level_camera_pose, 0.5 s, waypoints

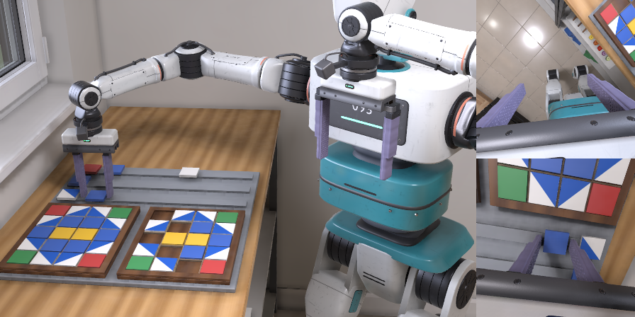R -376 752 1477, 0 100 0, -99 0 11, 57. L 202 504 1094, 0 100 0, -73 0 68, 128. Base. Camera 787, -1 41 91, 100 2 0
R406688619500600500401500511057 L551626523500600500427500568128 B500500500

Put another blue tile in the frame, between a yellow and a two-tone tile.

R406688619500600500400500510042
